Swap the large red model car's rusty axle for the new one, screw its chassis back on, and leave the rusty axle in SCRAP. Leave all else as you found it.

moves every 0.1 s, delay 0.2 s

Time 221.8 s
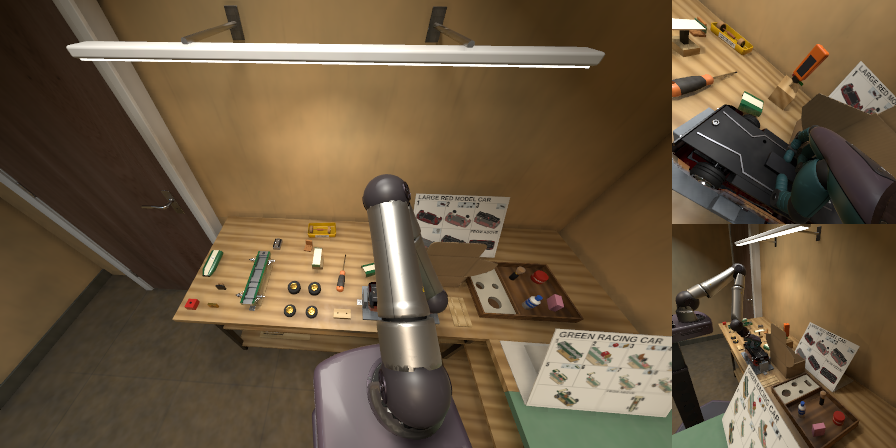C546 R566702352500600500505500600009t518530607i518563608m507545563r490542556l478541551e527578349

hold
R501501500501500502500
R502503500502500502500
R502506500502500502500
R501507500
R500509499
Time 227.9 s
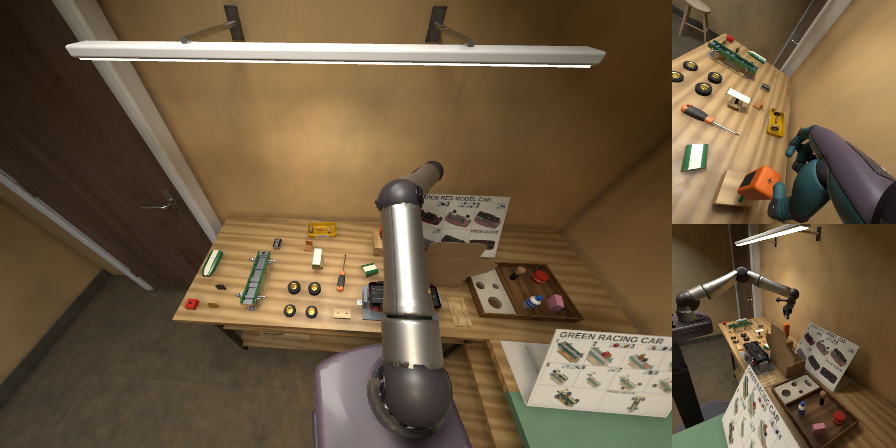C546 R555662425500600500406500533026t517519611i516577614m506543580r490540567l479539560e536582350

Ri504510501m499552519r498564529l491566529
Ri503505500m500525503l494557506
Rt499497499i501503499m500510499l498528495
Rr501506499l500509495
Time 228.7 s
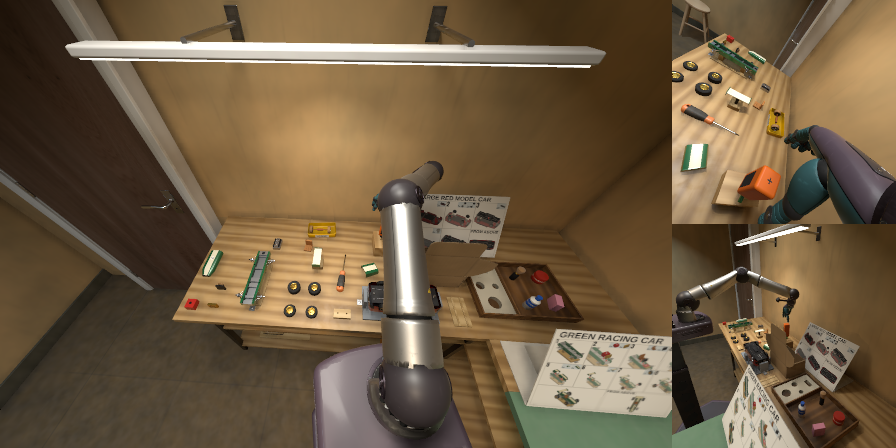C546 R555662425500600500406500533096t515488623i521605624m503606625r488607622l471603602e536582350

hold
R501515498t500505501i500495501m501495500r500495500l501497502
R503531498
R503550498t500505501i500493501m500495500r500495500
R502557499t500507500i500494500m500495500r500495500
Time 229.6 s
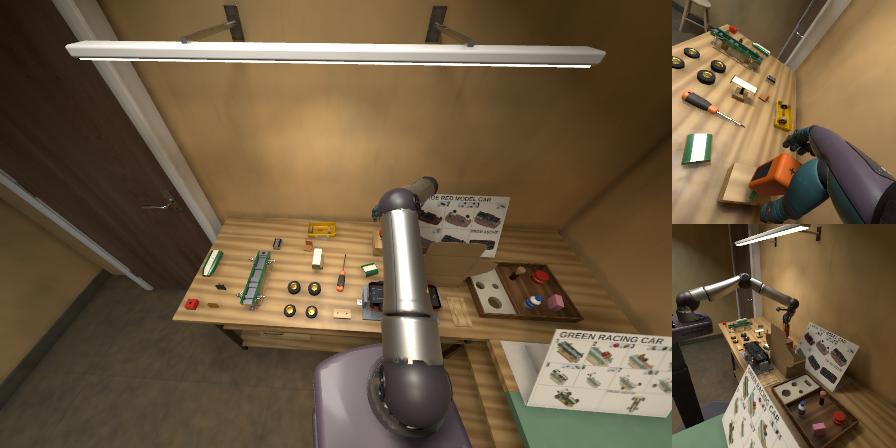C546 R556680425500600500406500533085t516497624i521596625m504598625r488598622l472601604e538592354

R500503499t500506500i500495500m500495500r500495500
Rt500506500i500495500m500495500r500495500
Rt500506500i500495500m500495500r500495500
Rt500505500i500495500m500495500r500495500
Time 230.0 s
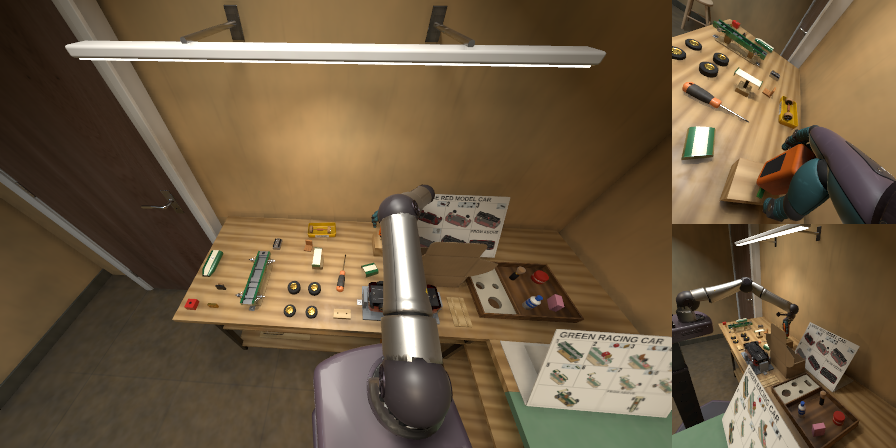C546 R556687425500600500405500532072t515504624i521590625m504592625r488592622l472604602e539597355

Rt500505500i500495500m500495500r500495500
Rt500505500i500495500m500495500r500495500
Ri500495500m500495500r500495500
Rt500504500i500495500m500495500r500495500
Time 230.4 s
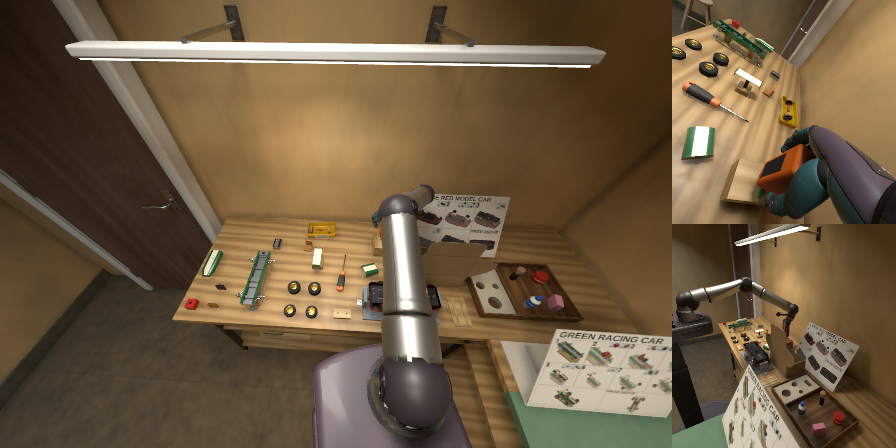C546 R556687425500600500405500532061t515510624i521585625m504587625r488587622l472604602e539597355

Rt500503500i500495500m500495500r500495500
Rt500503500i500495500m500495500r500495500
Rt500503500i500495500m500495500r500495500
Ri500495500m500495500r500495500
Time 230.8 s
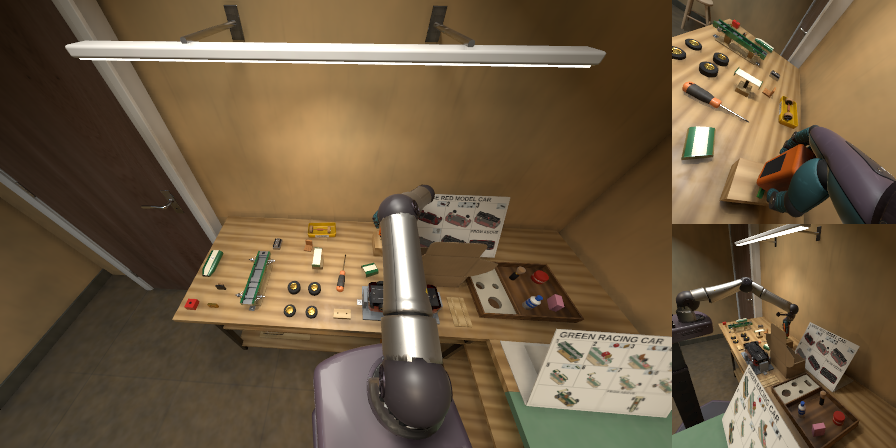C546 R556687425500600500405500532049t515515624i521578625m504580625r488580622l472604602e539597355

Rt500503500i500495500m500495500r500495500
Rt500503500i500495500m500495500r500495500
Rt500498500i501500500m500495500r500495500
Rt500499500i500499500m499500500r500494500
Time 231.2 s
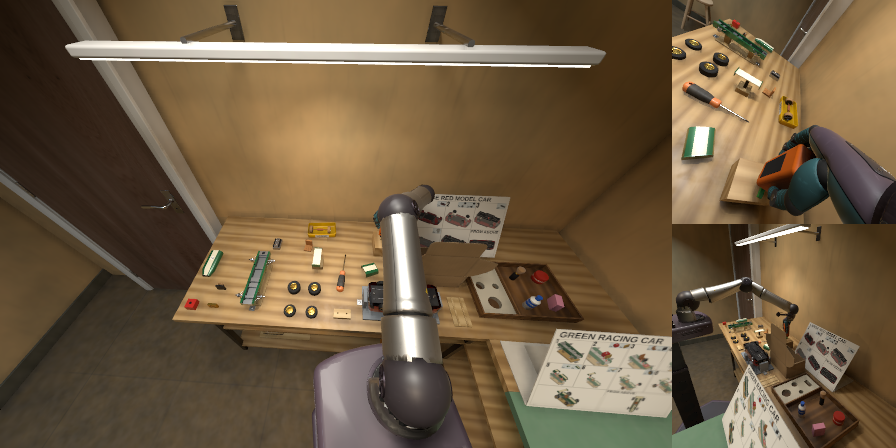C546 R556687425500600500405500532041t515517624i521573626m504574625r488574622l472604602e539597355

Rt501512498i500493498m500498499
Rt502526495i500486497m500494498r500497499l500499501
Rt503534490i500481495m500491497r500494498
Rt502529492i499484496m500492498
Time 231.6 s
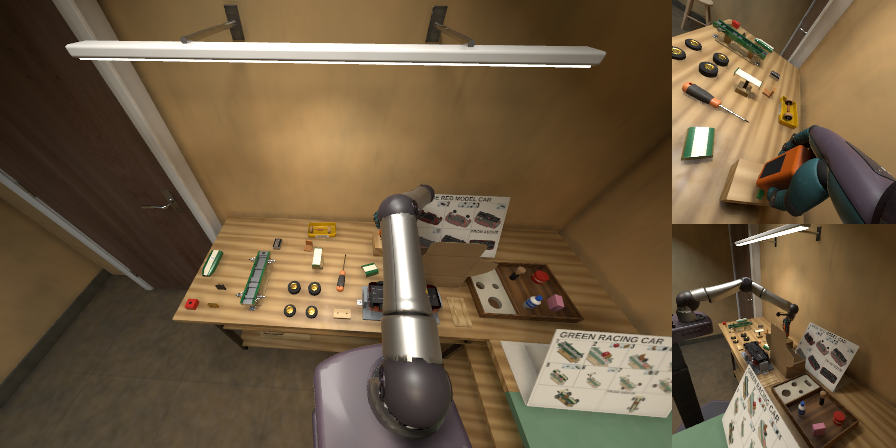C546 R556687425500600500405500532040t515517624i521572626m504572625r488569622l472604602e539597355

Rt502527492i499482495m500491497r500495499
Rt501528492
hold
Rt501529491i500481495
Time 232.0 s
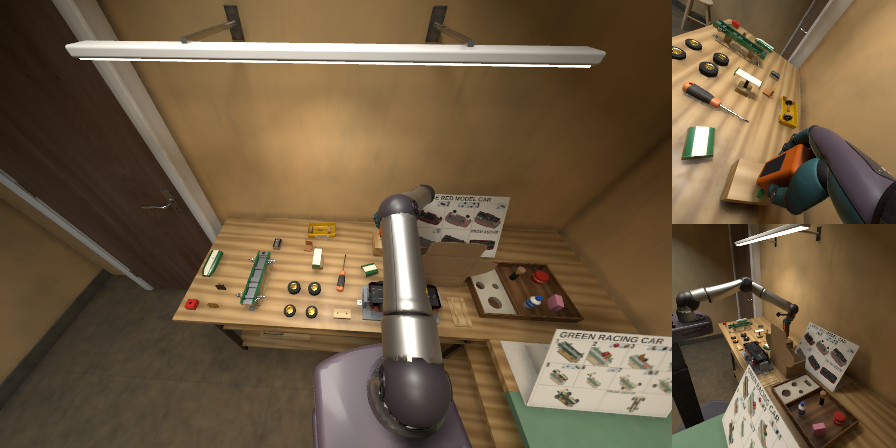C546 R556687425500600500405500532036t516520624i521571625m504571625r487569621l472603603e539597355

R500491499t501530491r501495499
R500477499t501531491m501490498
R500460499t501532490i499480494m501490497
R500447499
R497445493
R491451483
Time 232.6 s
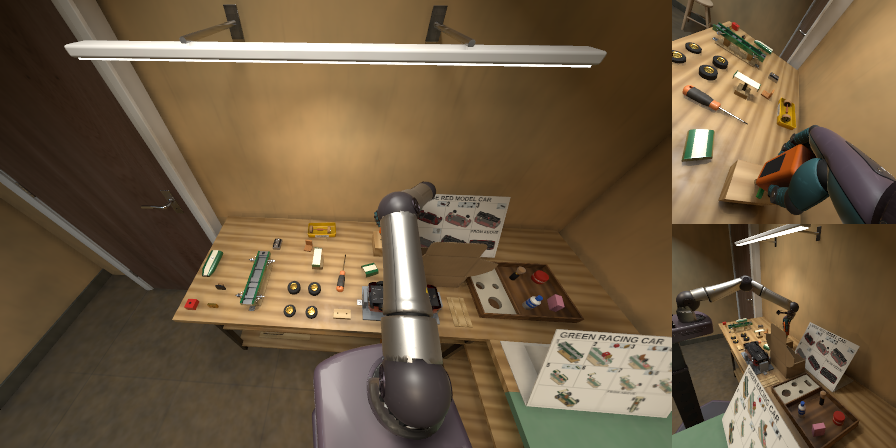C546 R556684425500600500405500532036t516520624i521571625m504571625r488569622l472603603e538593354

R486459469500499500500
R482466455500498500500
R481471445500497500500
R483475438500497500500
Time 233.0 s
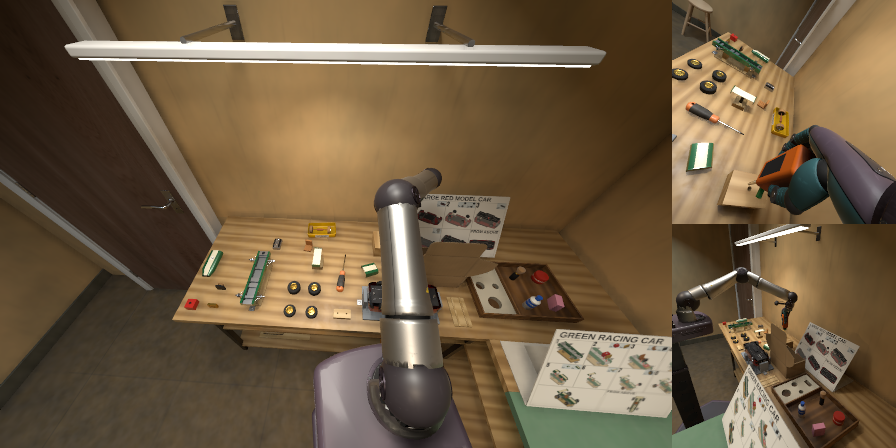C546 R554667422500600500405500532036t516520624i521571625m504571625r488569622l472603603e533580350

R489479434499497500500
R495482432499497500500
R503485431499497500500
R510488432
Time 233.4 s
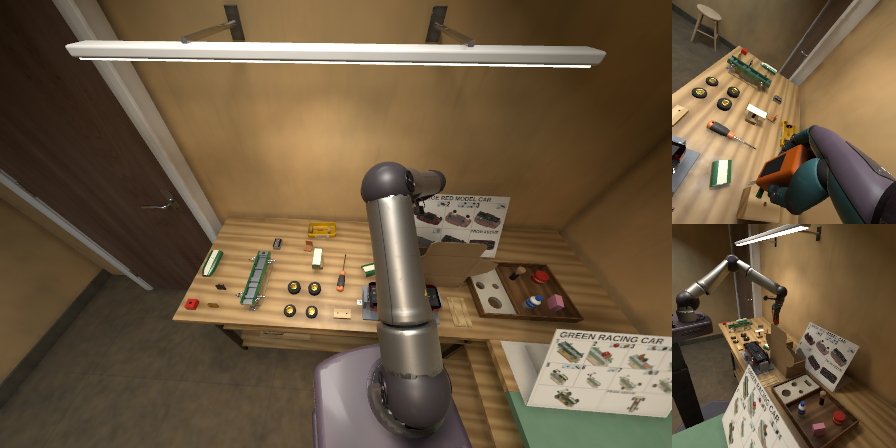C546 R549658405500600501405500530036t516520624i521571625m504571625r488569622l472603603e524564340

R518492433499497500500
R524496435499497500500
R530499437499497500500
R534501438
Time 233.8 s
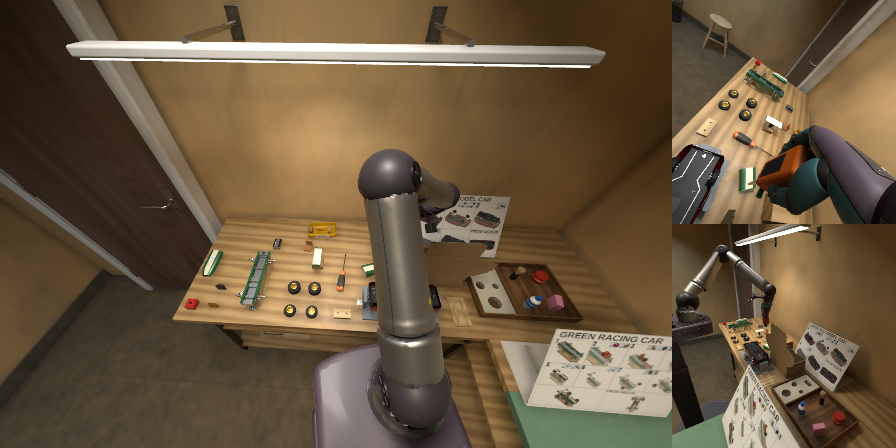C546 R549653382500600501404500527036t516520624i521571625m504571625r488569622l472603603e522552330

R537504440500497500500
R539506441
R541509443499497500500
R543511445499497500500
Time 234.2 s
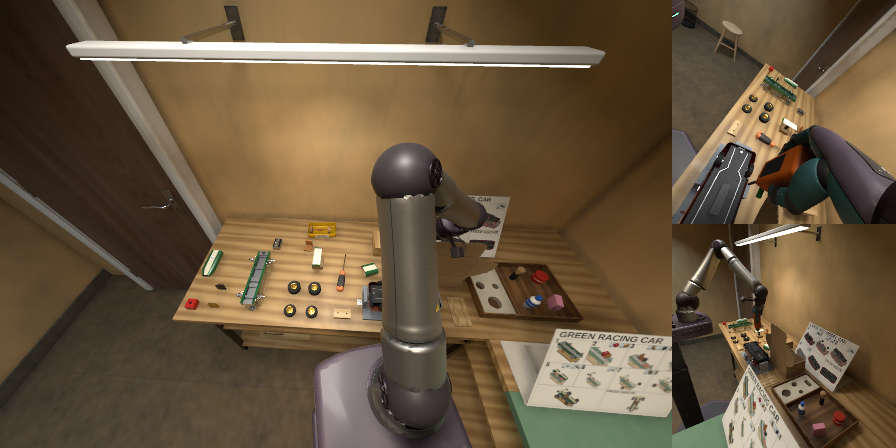C546 R558653361500600500403500524036t516520624i521571625m504571625r488569622l472603603e526548325

R543514446499497500500
R543516448
R543519448500498500500t500532489m500491497r500494498
R543520449500497500500
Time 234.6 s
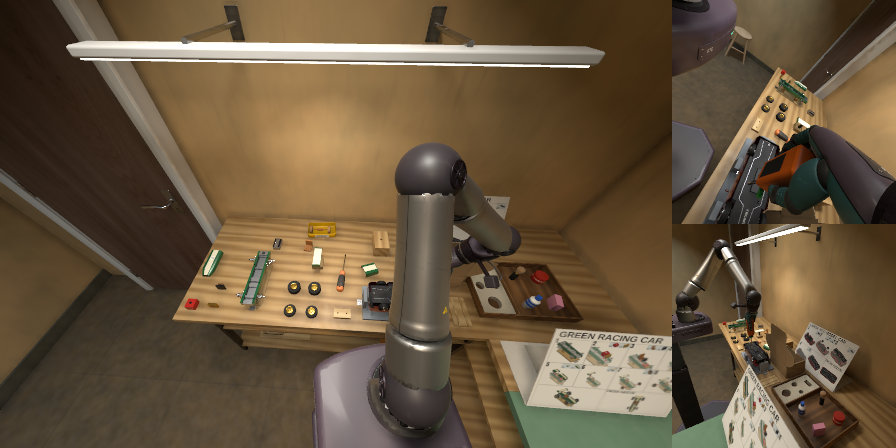C546 R574657341500600500402500520036t516520624i521571625m504571625r488569622l472603603e536549327

R542523450
R542525451499497500500
R541527452499497499500
R541529452
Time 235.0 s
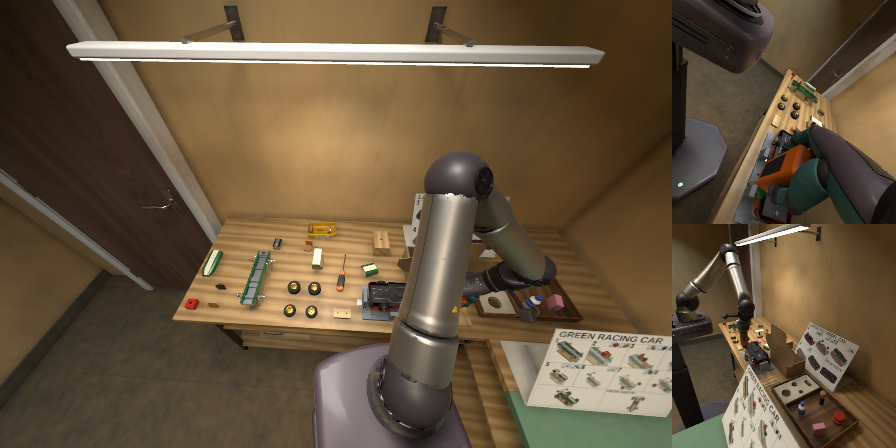C546 R588664323499600500402499518036t515520624i521571625m504571625r487568621l472603603e551555331

R540530453500497499500
R539532453
R538533454500497500500
R538535454
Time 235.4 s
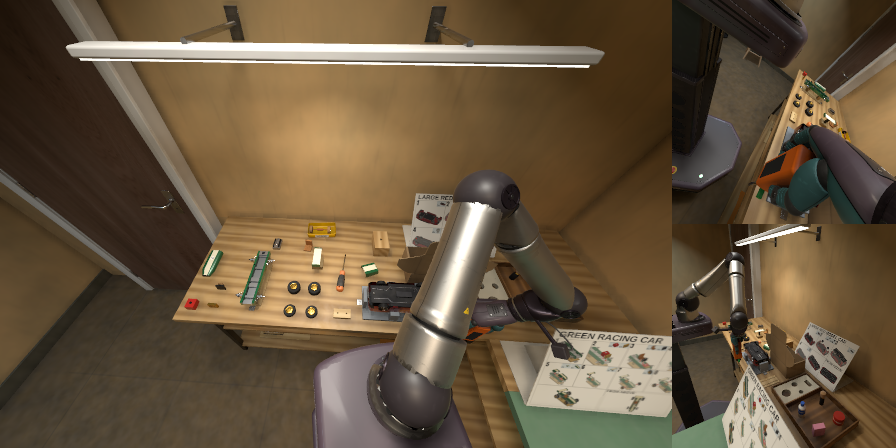C546 R602674308500600500401500515036t515520624i521571625m504571625r487568621l472603603e569565332

R537536454500497499500
R535537454500497499500
R532537453500497499500
R530539453
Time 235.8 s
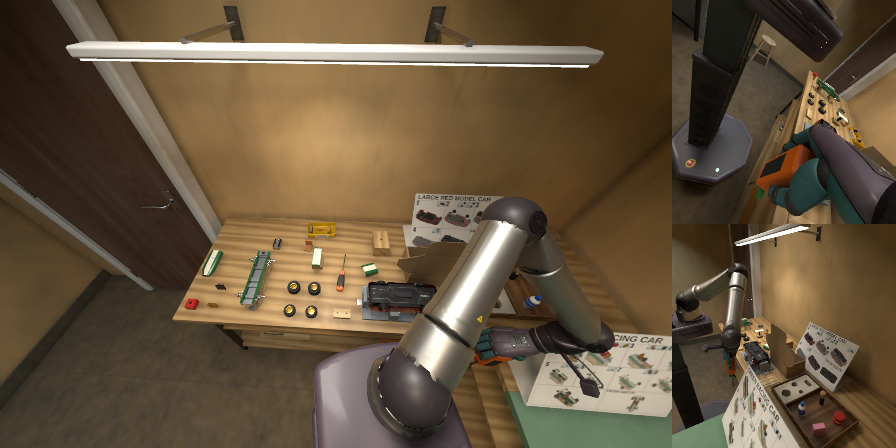C546 R614686292499600500401499512036t515520624i521571625m504571625r487568621l472603603e586578328

R525542456500498500500
R519546462500498500500
R512546472500498499500
R506542484500498499500
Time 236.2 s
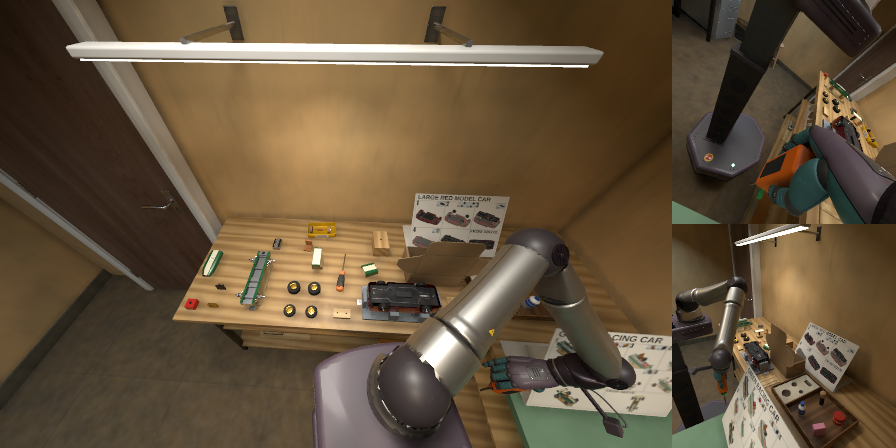C546 R625700277499600500400499509036t515520624i521571625m504571625r487568621l472603603e600593320

R501532494
R499518499
Rt499532490i500481495r501495499
hold
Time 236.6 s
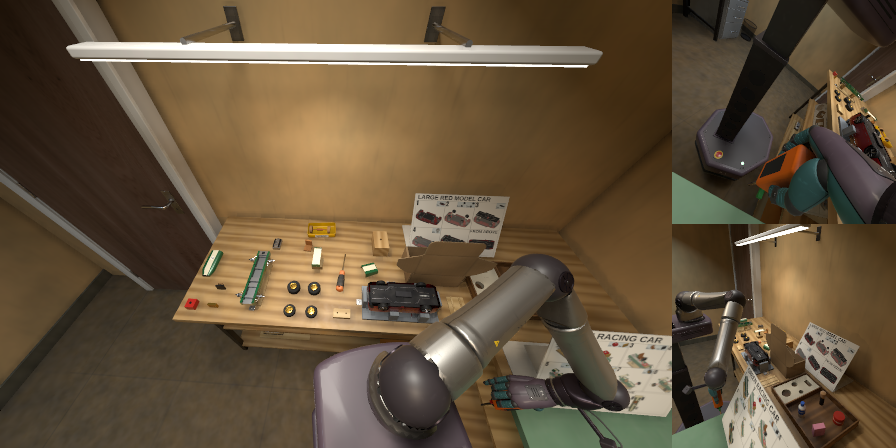C546 R628715270499600500400499507036t515520624i521571625m504571625r487568621l472603603e606605314

hold
hold
hold
hold
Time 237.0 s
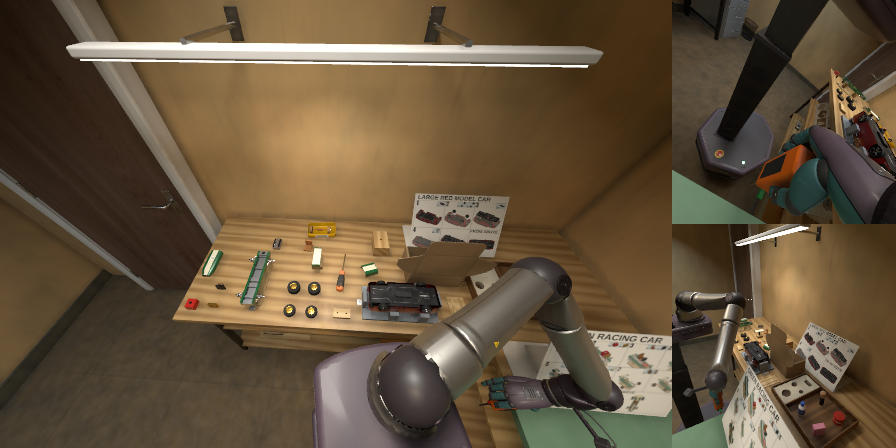C546 R628717270500600500400500506036t514520624i521570625m504571625r488569622l472603603e607606314

hold
hold
R499499500t502533490r501494498
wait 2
R507498500
R515498499
R522498498
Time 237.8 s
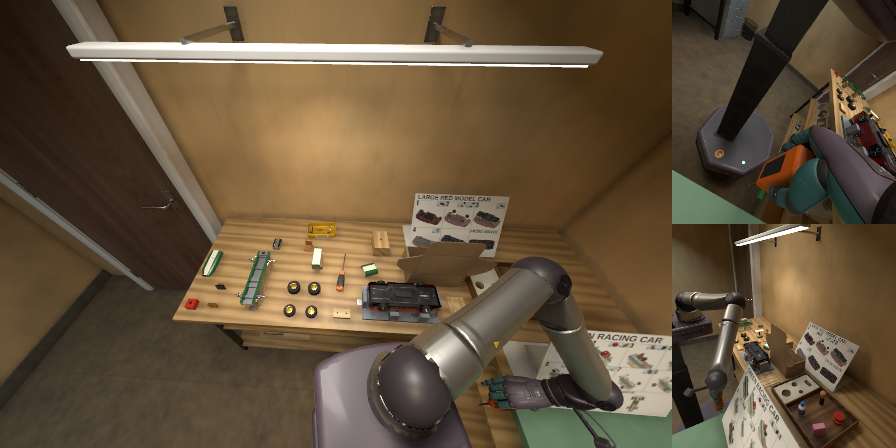C546 R628717270500600500400500506036t514520624i522570625m504571625r488569622l472603603e607606314

R522499498
R515499499
hold
hold
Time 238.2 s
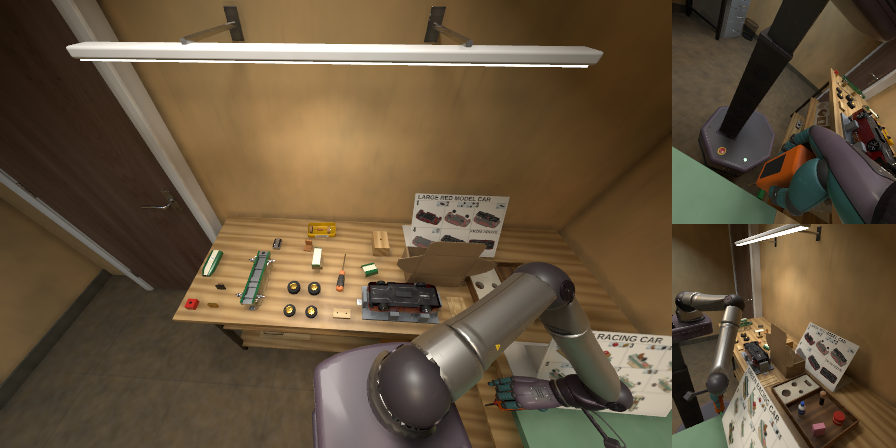C546 R634717270499600500400499506036t514520624i522570625m504571625r488569622l472603603e608609311

hold
R490486501t503533489
R481473503
R477459510500502499500
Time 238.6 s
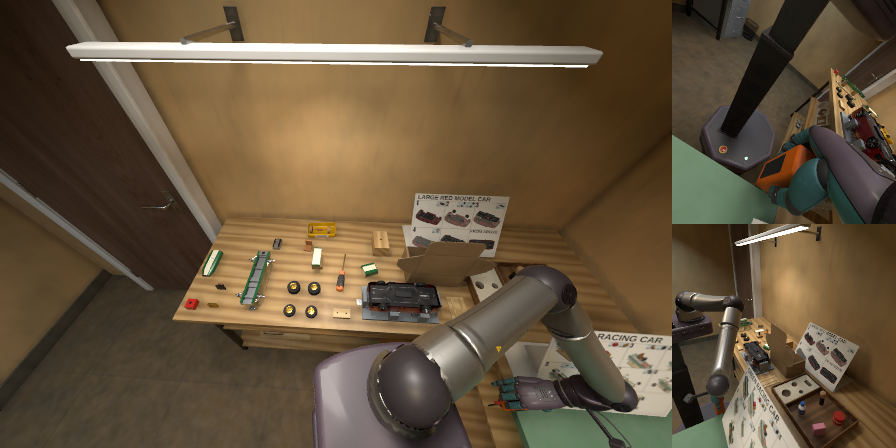C546 R636717270500600500400500506036t514520624i522570625m504571625r488569622l472603603e609609310

R479452518500504499500
R480450529500506500500
R479451538500507500500
R476453545500507500500
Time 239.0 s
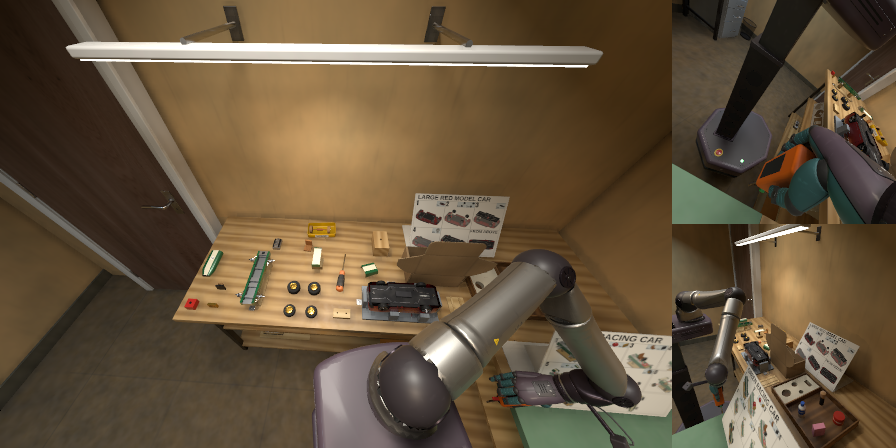C546 R630706273501600500400501508036t515520624i522571626m504571625r488569622l472603603e604599316

R475455548500507500500
R473457549500507500500
R473458549501507500500
R473459549500507500500
